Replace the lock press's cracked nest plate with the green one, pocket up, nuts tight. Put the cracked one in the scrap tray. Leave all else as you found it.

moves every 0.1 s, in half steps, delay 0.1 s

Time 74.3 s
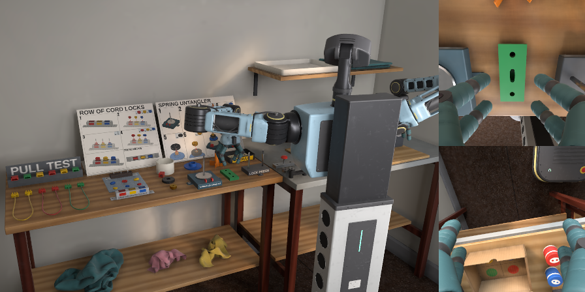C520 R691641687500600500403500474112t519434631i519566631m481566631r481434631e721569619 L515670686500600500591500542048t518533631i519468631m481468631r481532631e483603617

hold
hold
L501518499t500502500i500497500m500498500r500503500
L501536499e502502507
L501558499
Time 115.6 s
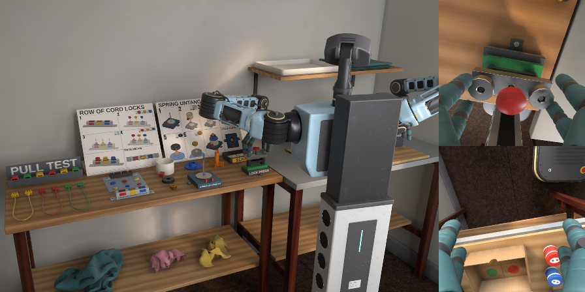C520 R691641687500600500403500474112t519434631i519566631m481566631r481434631e721568619 L545662700500600499588500548090t518557631i519451631m481443631r481548630e496597643

L498468496501388501500i500504500r500495500e501478496
L500484497500358500500r500497500e501480496
L500512497500350500500
L499532499500364500500
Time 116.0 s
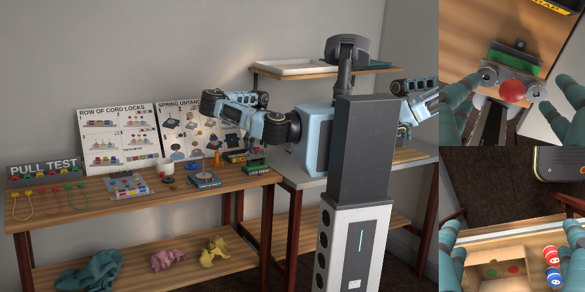C520 R692641687500600500403500474112t519434631i519566631m481566631r481434631e720569618 L545657700500600500563500578082t518557631i519459631m481443631r481541631e496594642

L499538499500446500500
L500530497500542500500
L500516497500614500500
L500504497500644500500i500504500r500497500
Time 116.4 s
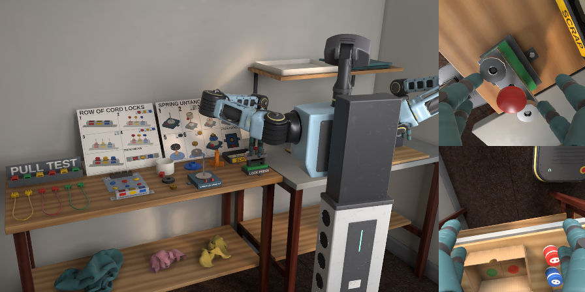C520 R691641687500600500403500474112t519434631i519566631m481566631r481434631e720569618 L545662700500600500525500597082t518557631i519459631m481443631r481541631e496596643

L499484499500652500500i498511500r502489500e500500500
L499466499501648499500i496515501r504485501e500490497
L499462499501606499500i495512501r504486501
L500476497500558500500r500490501
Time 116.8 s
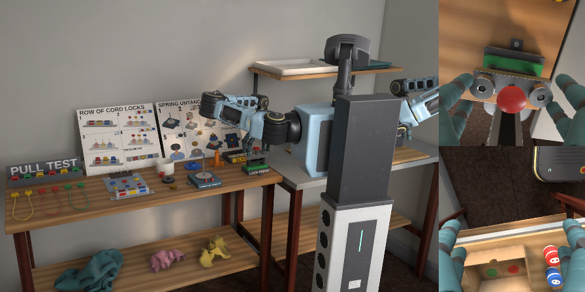C520 R691641687500600500403500474112t519434631i519566631m481566631r481434631e720569619 L545661700500600500588500547088t518557631i519453631m481443631r481547630e496596643

Li500501500
Lr500498500
hold
hold
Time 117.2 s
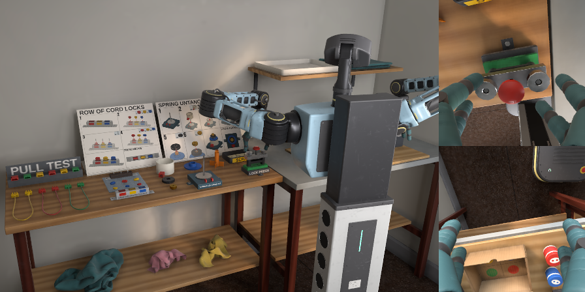C520 R692641687500600500403500474112t519434631i519566631m481566631r481434631e720569618 L545658700500600500597500523081t518557631i519460631m481443631r481538631e496595642

L500496497501450499500
L498492496501400499500
L499492499501362499500
L499498499500350500500e503488500
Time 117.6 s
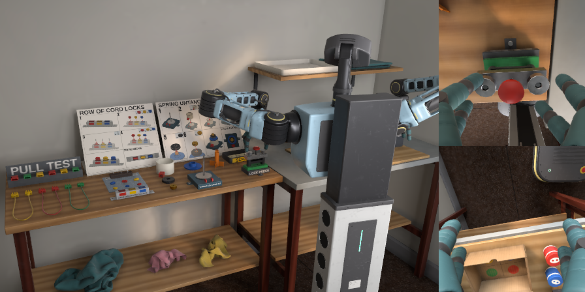C520 R691641687500600500403500474112t519434631i519566631m481566631r481434631e720569618 L545657700500600500589500545081t518557631i519460631m481443631r481537631e496595642

L499516499500348500500
L500532497500364500500
L500538497500446500500
L500530497500542500500
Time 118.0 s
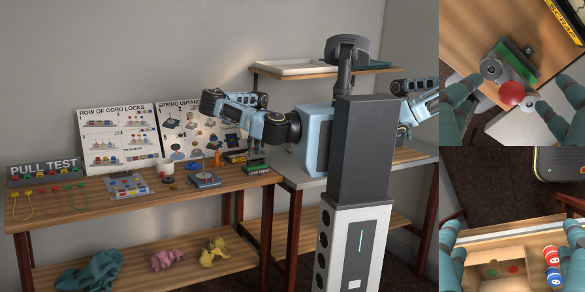C520 R692641687500600500403500474112t519434631i519566631m481566631r481434631e720569618 L545659700500600500524500597081t518557631i519460631m481443631r481537631e496594642

L499518499500614500500e500510503
L500506497500644500500i500504500e502508504
L500494497500652500500i499511500r501490500
L500484497500640500500i498515501r502487501
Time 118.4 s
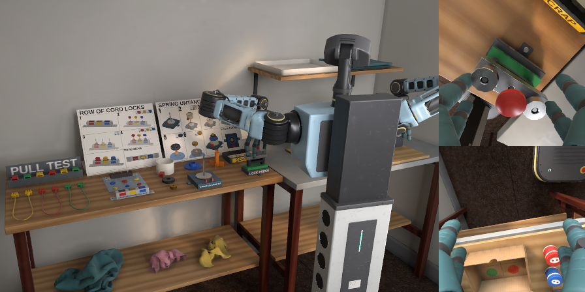C520 R691641687500600500403500474112t519434631i519566631m481566631r481434631e720569618 L545663700500600500559500580092t518557631i519449630m481443631r481550630e496596643

L500468497500556500500i498514501r503487501
L500460497500460500500i497509501r504491501e501478496
L500468497500388500500i500506500r500495500
L499484499500358500500i500504500
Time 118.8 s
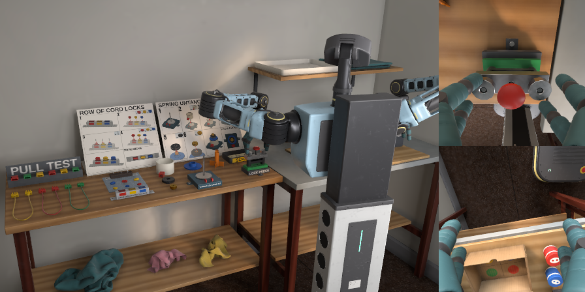C520 R691641687500600500403500474112t519434631i519566631m481566631r481434631e720569618 L545659700500600500588500548081t518557631i519460631m481443631r481541631e496596642

L499512499500350500500
L499532499500364500500
L500538497500446500500e502508504
L500530497500542500500e502508504
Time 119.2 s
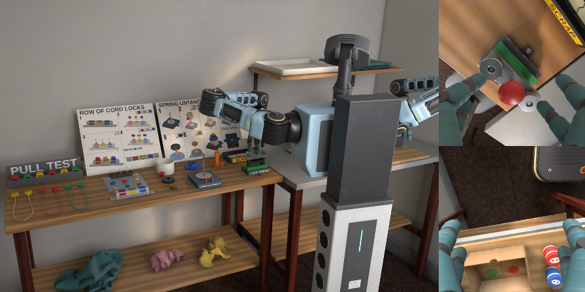C520 R692641687500600500403500474112t519434631i519566631m481566631r481434631e720569618 L545659700500600500524500597078t518557631i519463631m481443631r481539631e496594642

L500516497501614501500e500508503
L499508499500644500500i499504500r501497500e499510501
L499498499500654500500i497512500r503490500e497504497
L497486500500640500500i495513501r504486501
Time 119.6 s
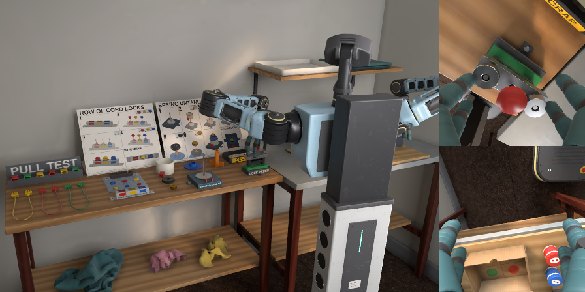C520 R692641687500600500403500474112t519434631i519566631m481566631r481434631e720569619 L546663700500600500559500581091t518557631i519450630m481443631r481551630e496596643

L499470499501558499500i495513501r505487501
L500460497501462499500i493506500r506493500
L500468497500388500500i500504500r500494500
L500486497500358500500
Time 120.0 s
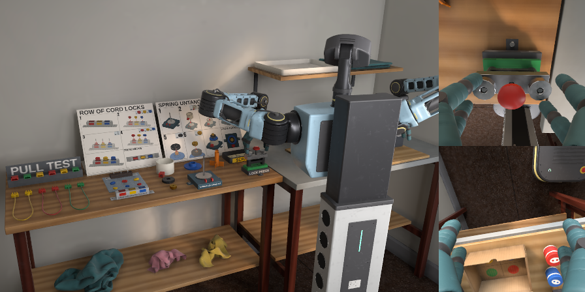C520 R691641688500600500403500474112t519434631i519566631m481566631r481434631e720569618 L545659700500600500588500548082t518557631i519459631m481443631r481541631e496595642

L499512499500350500500e504492504
L499532499500364500500
L499536499500446500500
L500530497500542500500
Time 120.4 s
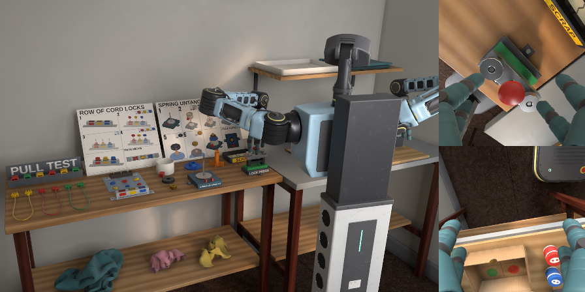C520 R692641687500600500403500474112t519434631i519566631m481566631r481434631e720569618 L545659700500600500524500597080t518557631i519461631m481443631r481539631e496594642

L500518497500614500500
L500508497500644500500i500503500e500510503
L500498497500654500500i498510500r502490500e500502500
L499486499500640500500i496514501r504488501
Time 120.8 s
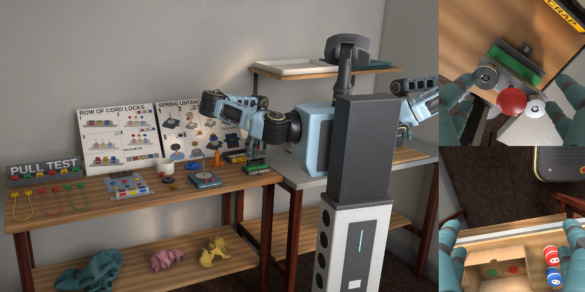C520 R692641687500600500403500474112t519434631i519566631m481566631r481434631e720568619 L545663700500600500559500581092t518557631i519449630m481443631r481551630e496596643

L499470499500558500500i495513501r505488501
L500460497500462500500i494506501r506494501
L500468497500388500500i500504500r500496500
L500484497500358500500e503486500
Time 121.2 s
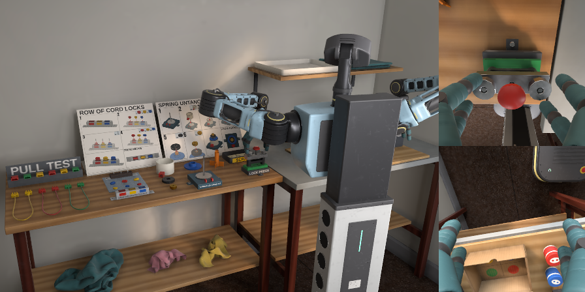C520 R691641687500600500403500474112t519434631i519566631m481566631r481434631e720569618 L545659700500600500588500548082t518557631i519459631m481443631r481542631e496595642

L499512499500350500500e501490499
L499532499500364500500
L499538499500446500500
L500530497500540500500
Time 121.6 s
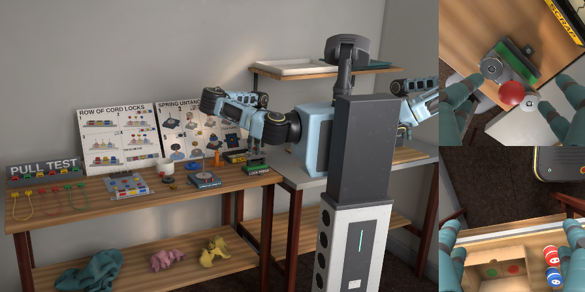C520 R691641687500600500403500474112t519434631i519566631m481566631r481434631e720569618 L545659700500600500525500597080t518557631i519461631m481443631r481540631e497593642

L500516497500614500500
L499504499501644499500i500503500r500497500
L499484499501654499500i498510501r501491501e499500499
L499464499501648499500i496515501r502486501e498490496
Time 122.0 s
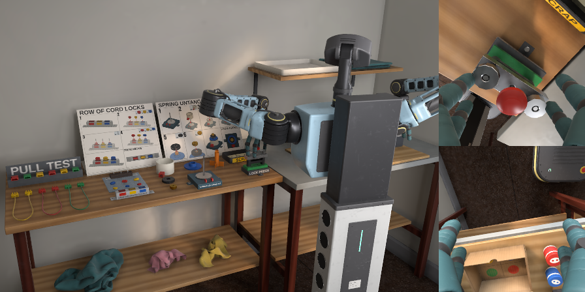C520 R692641687500600500403500474112t519434631i519566631m481566631r481434631e720569618 L545663700500600500559500581092t518557631i519449630m481443631r481551630e496595643

L500464497501606501500i496515501r502487501
L500476497501558501500i500507500r500492500
hold
hold
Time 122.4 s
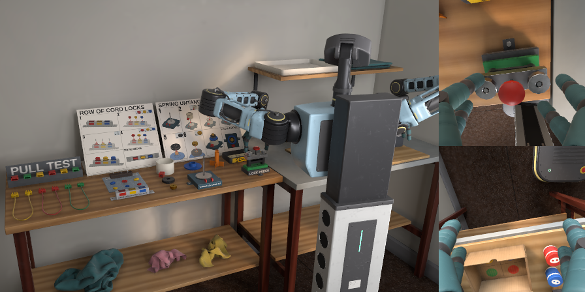C520 R692641687500600500403500474112t519434631i519566631m481566631r481434631e720569618 L545658700500600500596500526079t518557631i519462631m481443631r481540631e496594642

L499500499
hold
L500498497499472499500
L498494496499426499500
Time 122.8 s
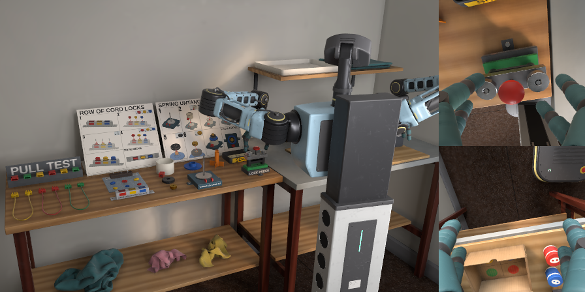C520 R691641687500600500403500474112t519434631i519566631m481566631r481434631e720569619 L545658700500600500597500524079t518557631i519462631m481443631r481538631e496594642

L500494497499382499500
L499496499500358500500e503488500
L499508499500350500500
L499524499499348501500
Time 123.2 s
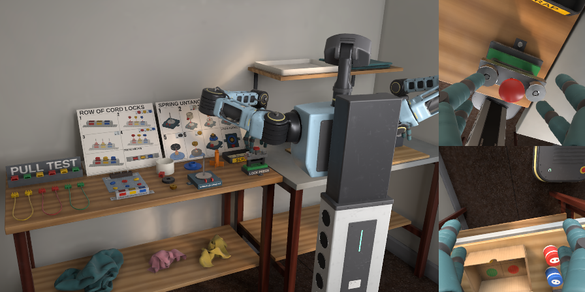C520 R691641687500600500403500474112t519434631i519566631m481566631r481434631e720569618 L545657700501600500562500578079t518557631i519462631m481443631r481538631e496593642

L500536497500400500500
L500534497500496500500
L500524497500582500500e500510503
L500512497500632500500e502510504
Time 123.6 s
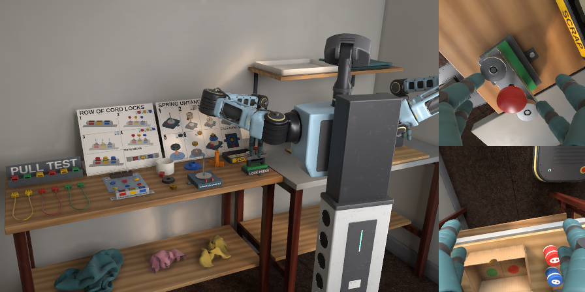C520 R691641687500600500403500474112t519434631i519566631m481566631r481434631e720568619 L545662700500600500524500597081t518557631i519460631m481443631r481540631e496594642

L500502497500650500500i499506500r501494500e499502499
L499490499501656499500i498512501r503488501
L499476499501604499500i497514501r503488501
L499462499500508500500i496512501r504490501
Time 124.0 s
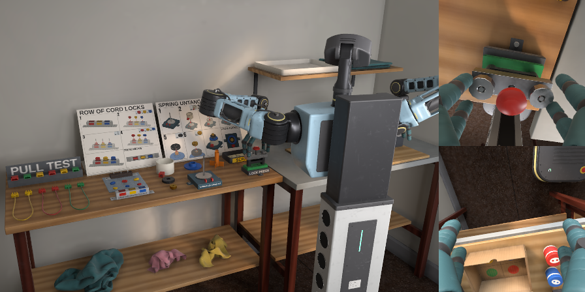C520 R692641687500600500403500474112t519434631i519566631m481566631r481434631e720569618 L545662700500600499588500548090t518557631i519451631m481443631r481549630e496595643

L500462497500420500500i500507500r500493500
L500476497500368500500r500497500
L499498499500352500500e503488500
L499524499499348501500
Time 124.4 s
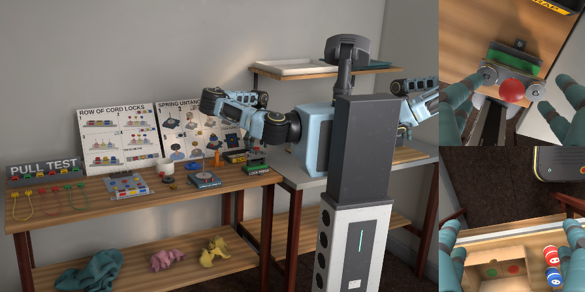C520 R692641687500600500403500474112t519434631i519566631m481566631r481434631e720569618 L545657700501600500562500578080t518557631i519461631m481443631r481540631e496593642

L499536499499400501500
L500536497500494500500
L500524497501582499500
L500512497501632499500e499510501
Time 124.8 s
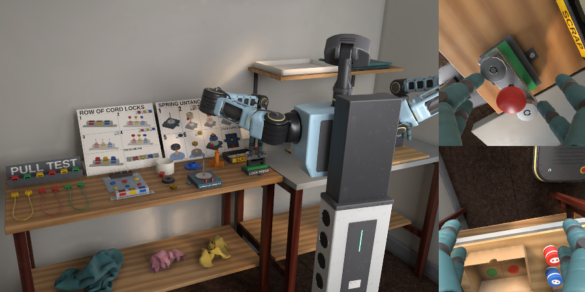C520 R692641687500600500403500474112t519434631i519566631m481566631r481434631e720569618 L545662700500600500524500597082t518557631i519459631m481443631r481541631e497593643

L500494497500650500500i499506500r501494500e500502500
L499472499500656500500i498512501r503487501
L499462499500632500500i497514501r504485501
L499470499500582500500i497507501r505491501
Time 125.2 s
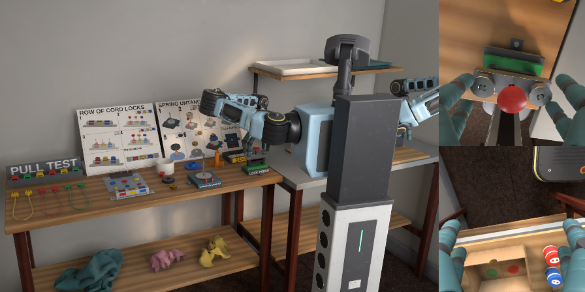C520 R691641687500600500403500474112t519434631i519566631m481566631r481434631e720569618 L545661700500600499588500548086t518557631i519455631m481443631r481545631e497594642

L500484497i500502500r500497500
hold
hold
Li500501500r500499500
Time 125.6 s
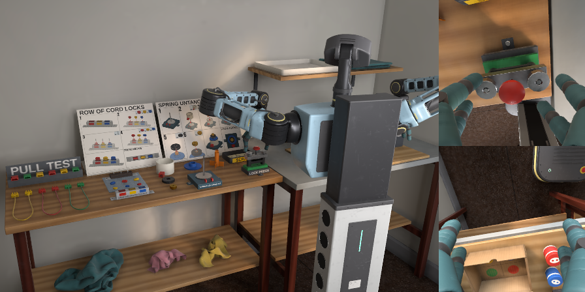C520 R691641687500600500403500474112t519434631i519566631m481566631r481434631e720569618 L545658700500600499597500524082t518557631i519459631m481443631r481539631e496594642

L499498499501494499500
L499496499503454500500
L499492499503406500500e500488497
L500494497500370500500e503486500
L500496497500354500500
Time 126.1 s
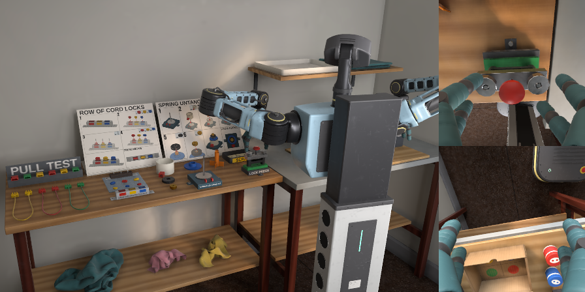C520 R691641687500600500403500474112t519434631i519566631m481566631r481434631e720569618 L545657700500600500589500545081t518557631i519460631m481443631r481539631e496593642

L500504497500350500500
L499508499500356500500
L499526499500396500500
L499538499500450500500e503506506
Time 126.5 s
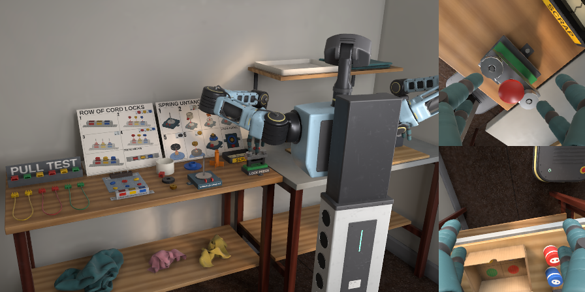C520 R692641687500600500403500474112t519434631i519566631m481566631r481434631e720569618 L545658700500600501525499597081t518557631i519460631m481443631r481539631e496592642

L500534497500528500500e503506506
L500518497500592500500
L500504497500632500500
L500500497500648500500i500503500
